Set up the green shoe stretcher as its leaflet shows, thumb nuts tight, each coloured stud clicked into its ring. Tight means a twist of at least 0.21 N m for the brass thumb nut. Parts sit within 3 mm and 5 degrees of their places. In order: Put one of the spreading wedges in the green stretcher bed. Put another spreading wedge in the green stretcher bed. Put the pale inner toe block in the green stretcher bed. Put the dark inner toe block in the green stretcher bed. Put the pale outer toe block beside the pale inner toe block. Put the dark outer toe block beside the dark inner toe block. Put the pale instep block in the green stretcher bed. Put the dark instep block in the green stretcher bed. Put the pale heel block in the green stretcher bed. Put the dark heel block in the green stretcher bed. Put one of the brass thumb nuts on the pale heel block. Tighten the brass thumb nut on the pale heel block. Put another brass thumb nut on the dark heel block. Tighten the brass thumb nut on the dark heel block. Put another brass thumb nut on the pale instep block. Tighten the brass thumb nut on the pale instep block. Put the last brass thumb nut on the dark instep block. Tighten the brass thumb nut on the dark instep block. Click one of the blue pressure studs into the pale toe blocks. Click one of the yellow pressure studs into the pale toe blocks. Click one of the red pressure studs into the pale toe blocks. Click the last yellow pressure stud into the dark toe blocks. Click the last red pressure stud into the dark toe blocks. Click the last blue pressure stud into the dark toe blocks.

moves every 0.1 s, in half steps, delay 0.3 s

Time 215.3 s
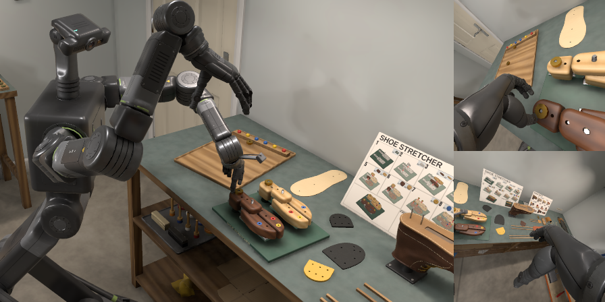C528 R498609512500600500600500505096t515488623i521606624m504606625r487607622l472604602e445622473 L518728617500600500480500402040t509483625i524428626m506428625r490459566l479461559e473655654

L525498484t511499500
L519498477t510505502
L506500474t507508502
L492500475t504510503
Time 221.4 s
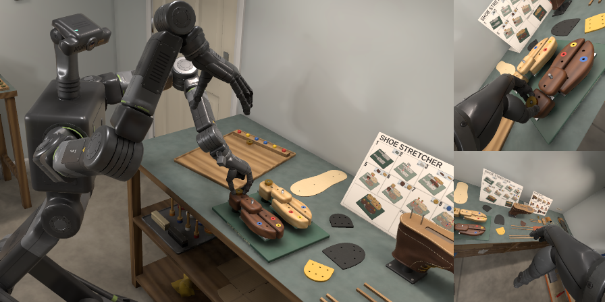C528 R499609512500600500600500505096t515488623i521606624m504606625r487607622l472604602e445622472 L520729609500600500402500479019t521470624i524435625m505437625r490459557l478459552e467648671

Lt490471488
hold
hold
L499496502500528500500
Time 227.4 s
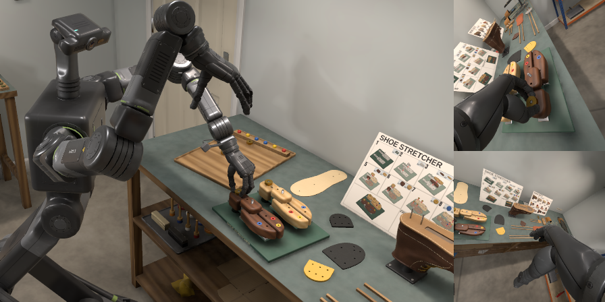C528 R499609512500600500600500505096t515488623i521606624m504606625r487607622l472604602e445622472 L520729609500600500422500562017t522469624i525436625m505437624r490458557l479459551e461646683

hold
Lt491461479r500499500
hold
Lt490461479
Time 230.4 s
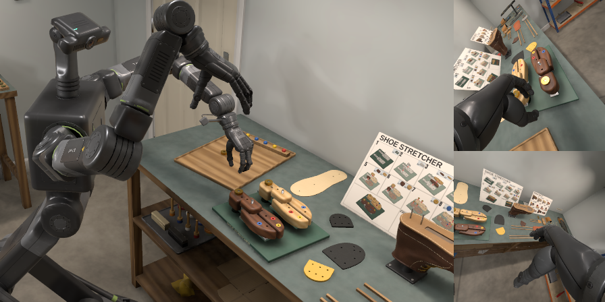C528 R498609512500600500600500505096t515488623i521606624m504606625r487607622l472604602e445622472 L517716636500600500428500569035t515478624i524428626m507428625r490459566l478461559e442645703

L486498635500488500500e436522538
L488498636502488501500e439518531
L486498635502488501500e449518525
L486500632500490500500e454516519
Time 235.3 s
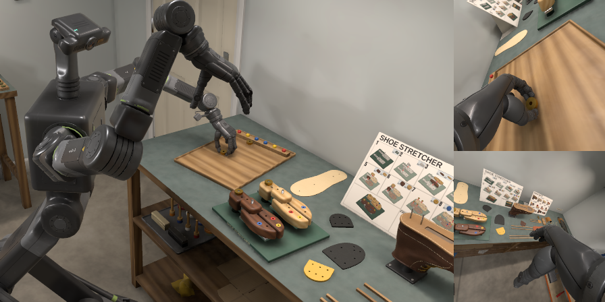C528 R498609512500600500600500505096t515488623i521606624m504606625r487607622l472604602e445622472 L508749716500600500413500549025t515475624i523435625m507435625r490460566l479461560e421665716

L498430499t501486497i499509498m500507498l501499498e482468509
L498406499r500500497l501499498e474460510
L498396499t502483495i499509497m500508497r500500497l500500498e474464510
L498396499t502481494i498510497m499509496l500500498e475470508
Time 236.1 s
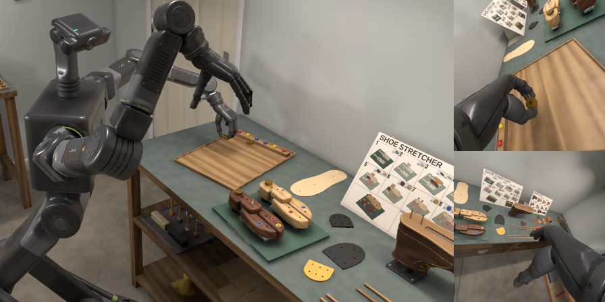C528 R498609512500600500600500505096t515488623i521606624m504606625r487607622l472604602e445622472 L508727716501600500413500549021t515472624i525437625m506435625r490460559l479460554e415657718

hold
hold
Li498511497r500498499l500500499
hold
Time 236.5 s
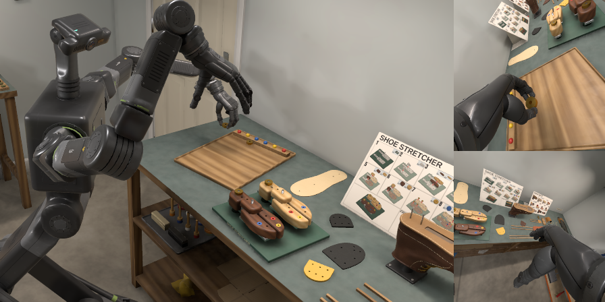C528 R498609512500600500600500505096t515488623i521606624m504606625r487607622l472604602e445622473 L508716716500600500413500549021t515472624i524436625m506435625r490459557l478459552e413655719

B500501497
B499502490
B498505478
B498508466
L498496499 B498511456
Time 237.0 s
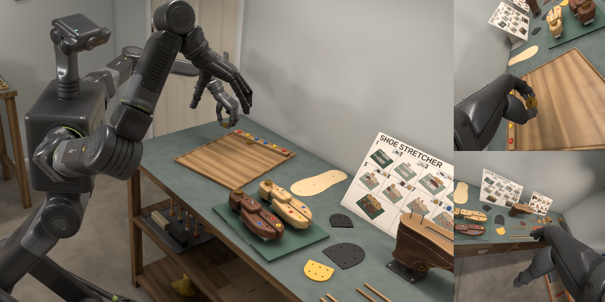C528 R498609512500600500600500504096t515488623i521606624m504606625r487607622l472604602e445622473 L508716716500600500413500549021t515472624i524436626m506435625r490457556l478458551e414655719

B497512447
B497514438
B496516432
B496517428
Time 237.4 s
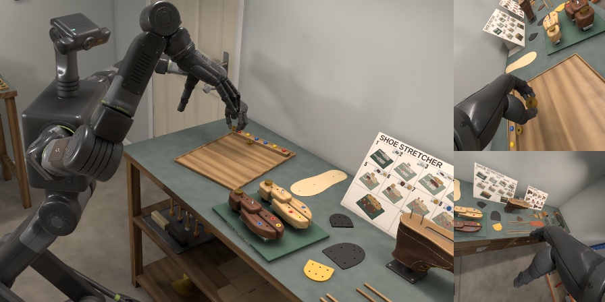C528 R490609505500600500600500495096t515488623i521606624m504606625r487607622l472604602e433622471 L519716707500600500418500557021t515472624i524436626m506435625r490457556l478458551e425655719

B496518423
B496519420
B496519421
B496518424
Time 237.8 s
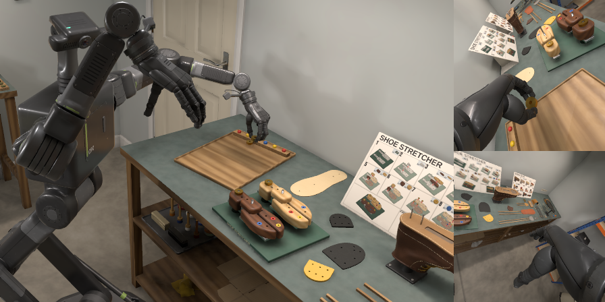C528 R471609494500600500597500475096t515488623i521606624m504606625r487607622l472604602e408622471 L540716686500600500431500572021t515472624i524436626m506435625r490457556l478458551e450655716

B497517427
B497516433
B497514440
B497512448
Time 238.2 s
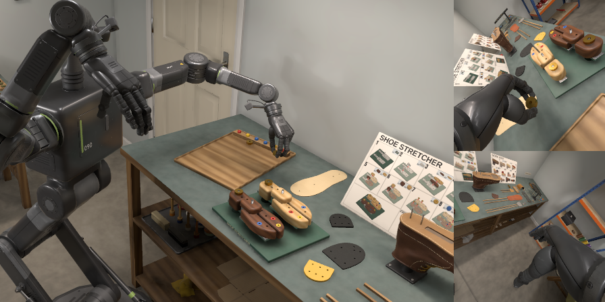C528 R445609485500600500588500453096t515488623i521606624m504606625r487607622l472604602e379622478 L558716656500600500450500587021t515472624i524436626m506435625r490457556l478458551e478655706

B497510457
Lt501481494i498511496 B498508467
B499505479
B500502491
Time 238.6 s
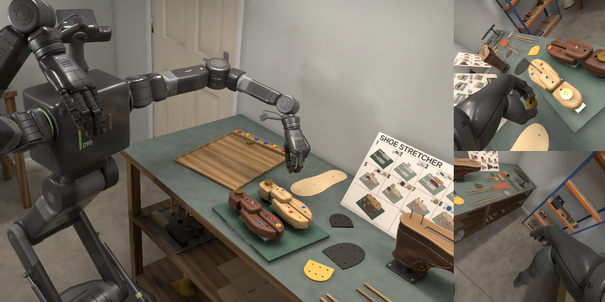C528 R425609483500600500578500437096t515488623i521606624m504606625r487607622l472604602e359622488 L567716629500600500467500594021t515472624i524436626m506435625r490457556l478458551e498655694

hold
hold
hold
hold
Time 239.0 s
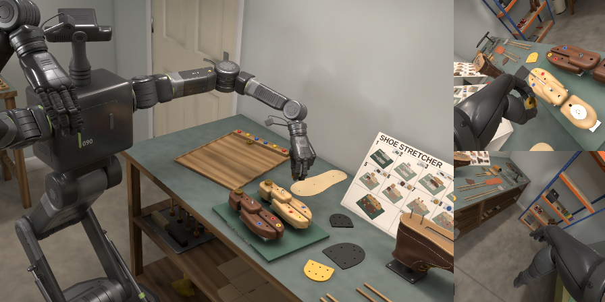C528 R417609483500600500573500432096t515488623i521606624m504606625r487607622l472604602e351622493 L569716619500600500474500597021t514472624i524437625m506435625r490457556l478458551e504655688

L489494494500482500500
L479492485500462500500
L468488476501448498500
L463488475501440498500
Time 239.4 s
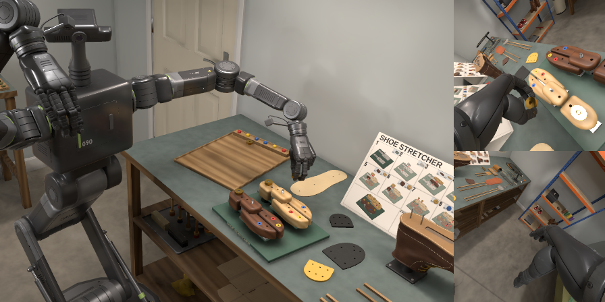C528 R417609483500600500573500432096t515488623i521606624m504606625r487607622l472604602e351622493 L569716619500600500474500596021t514472624i524437625m506435625r490457556l478458551e504655688

L463492473498436499500
L464502471498434499500
L470520476498446499500
L480538484498462499500
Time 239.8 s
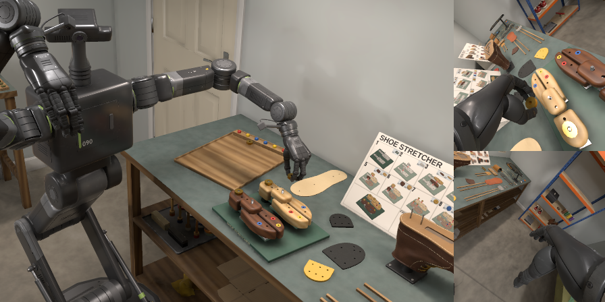C528 R417609483500600500573500432096t515488623i521606624m504606625r487607622l472604602e351622493 L563715615500600501441499580021t514472624i524437625m506435625r490457556l478458551e501654694

L491536492500480500500
hold
hold
L499498502
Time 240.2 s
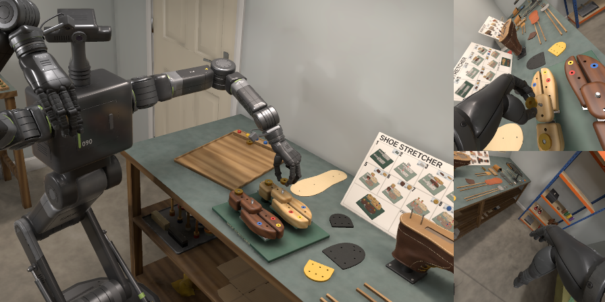C528 R417609483500600500573500432096t515488623i521606624m504606625r487607622l472604602e351622493 L558720611501600500418501557021t514472624i524437625m506435625r490457556l478458551e502655693

hold
hold
hold
L500498500
hold
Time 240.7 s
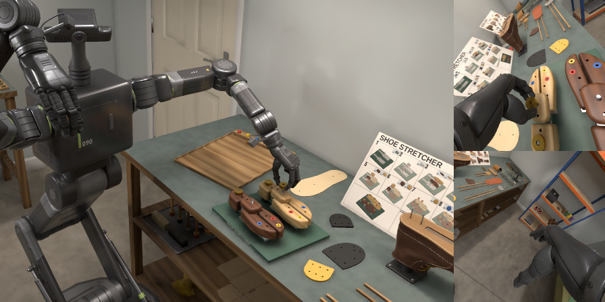C528 R417609483500600500573500432096t515488623i521606624m504606625r487607622l472604602e351622493 L558722611501600500417500556021t514472624i524437625m506435625r490457556l478458551e502655692

hold
L498500499497500503500
L497500497495498503500
L497500497
L498498499499500502500
L498500499
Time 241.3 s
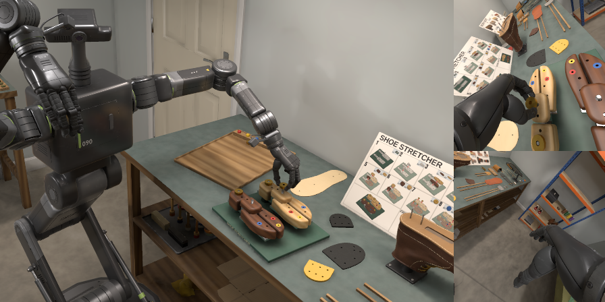C528 R417609483500600500573500432096t515488623i521606624m504606625r487607622l472604602e351622493 L558722610499600499417500556021t514472624i524437625m506435625r490457556l478458551e502655692

L498502499
L497504500
L499506502
hold
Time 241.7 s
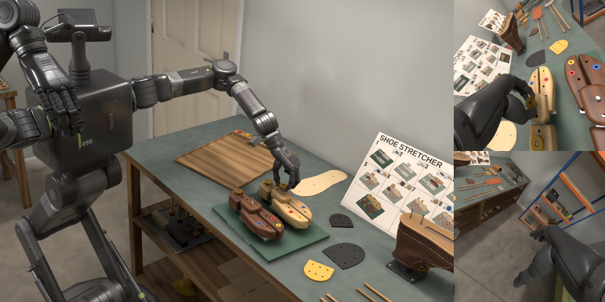C528 R417609483500600500573500432096t515488623i521606624m504606625r487607622l472604602e351622493 L558722610498600498417500556021t514472624i524437625m506435625r490457556l478458551e502655692

L500504500
hold
Lt503481494i498511496m501508497
hold
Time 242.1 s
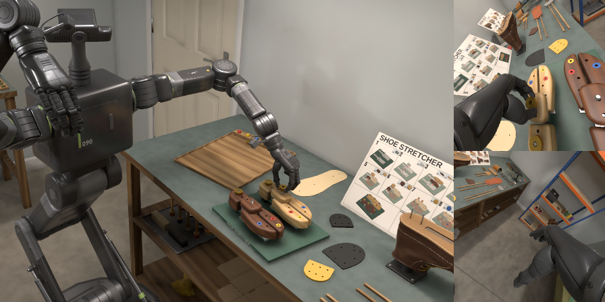C528 R417609483500600500573500432096t515488623i521606624m504606625r487607622l472604602e351622493 L558724610498600498417500556021t514472624i524437625m506435625r490457556l478458551e502655692

hold
L497500500
L497502497
L497504497
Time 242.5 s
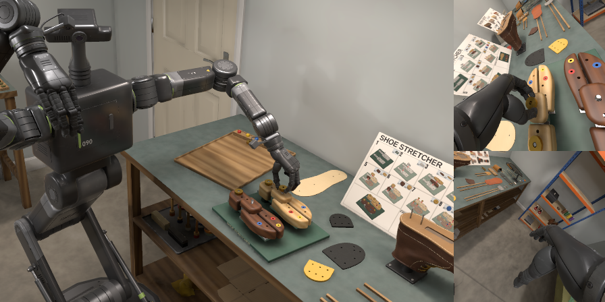C528 R417609483500600500573500432096t515488623i521606624m504606625r487607622l472604602e351622493 L558724610498600498417500556021t514472624i524437625m507435625r490457556l478458551e502655692

L498506499501504498500
L497504500500528500500
L494502501500554500500
L494500501500568500500
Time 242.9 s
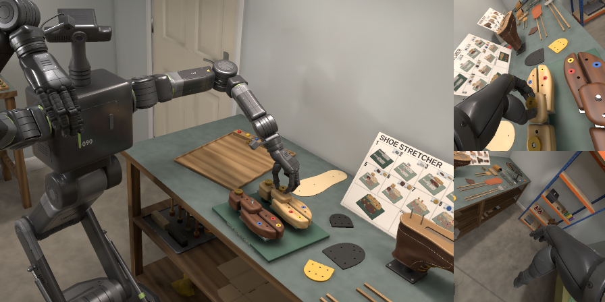C528 R417609483500600500573500432096t515488623i521606624m504606625r487607622l472604602e351622493 L558725610498600498417500556021t514472624i524437625m507435625r490457556l478458551e502655692

L497498500500570500500
L497498500500572500500
L497498500500574500500
L496498499500556500500
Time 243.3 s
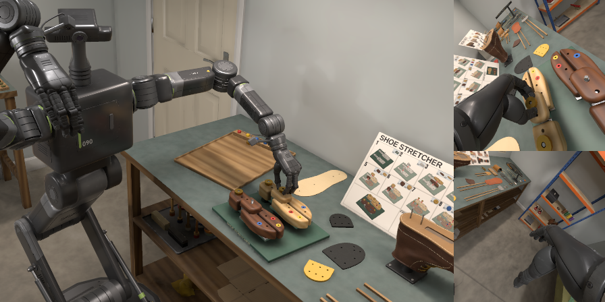C528 R417609483500600500573500432096t515488623i521606624m504606625r487607622l472604602e351622493 L558726610498600499441500581021t515472624i524437625m507435625r490457556l478458551e502656692

hold
L496498499500508500500
hold
hold
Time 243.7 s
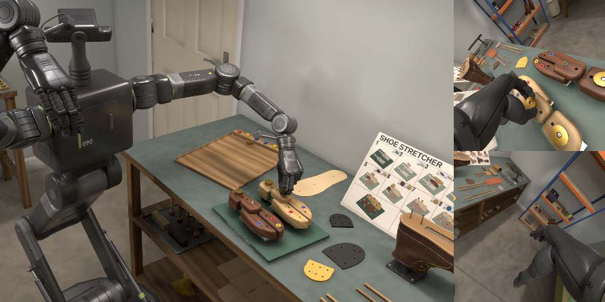C528 R417609483500600500573500432096t515488623i521606624m504606625r487607622l472604602e351622493 L558726610498600500479500598021t515472624i524437625m507435625r490457556l478458551e504657688

Lt502488497i498507498m500506498
Lt500497500i500502500m500502500
Lt500501500i500499500m500499500
Lt500501500i500499500m500498500
Lt500501500i500498500m500498500
Lt501502500i500497500m500498500
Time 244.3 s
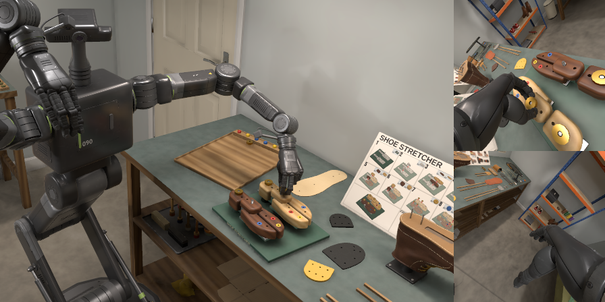C528 R417609483500600500573500432096t515488623i521606624m504606625r487607622l472604602e351622493 L558726610498600500480500598023t515473624i524436625m507434625r490457556l478458551e505657688

Lt501505500i500494500m500496500r500501502l500501501
Lt501504500i500494500r500503504l501502505
Lt500502500r500501505l500501504
Lr500501503l501502504
Lr500500502l501501504
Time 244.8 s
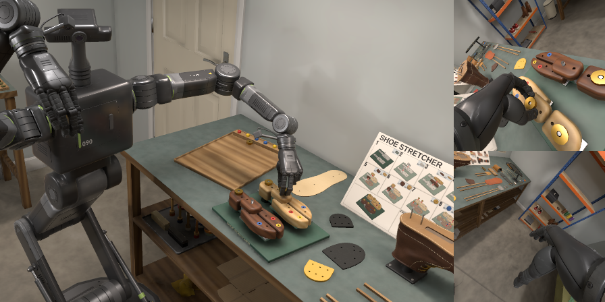C528 R417609483500600500573500432096t515488623i521606624m504606625r487607622l472604602e351622493 L558726610498600500480500598029t515476624i524433625m507431625r490457556l478459551e505657688

L503496493500500497500r500500502l501501504
L508494486499496494500r500500502l500499503
L518494484501486496500r500500502l500500502
L527496486501474498500r500500502
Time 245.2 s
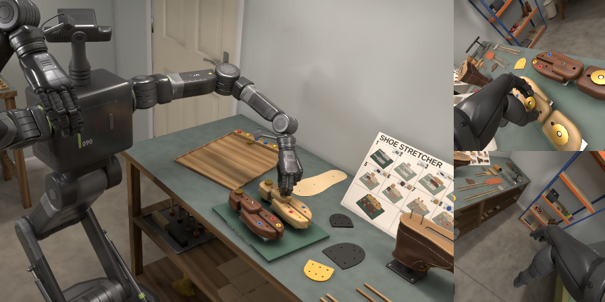C528 R417609483500600500573500432096t515488623i521606624m504606625r487607622l472604602e351622493 L558726610498600500480500598035t515478624i524429625m507429625r490459561l479461556e505657688

L528496487500468500500r500500502
L525496484498468499500t499494499r500500502
L515498481498468499500t500492499
L505498478500468500500t501492499r500501501
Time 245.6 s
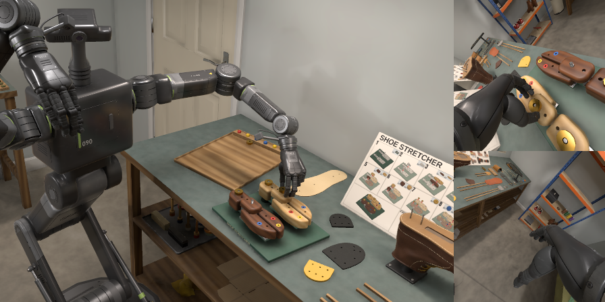C528 R417609483500600500573500432096t515488623i521606624m504606625r487607622l472604602e351622493 L561725608500600500472499596039t516483625i524429625m507429625r490459564l478461559e506657686

L495496478500466500500t502492499
L486496479500466500500t505492499
L478496482500466500500t508493500
L473498489500468500500t512497500
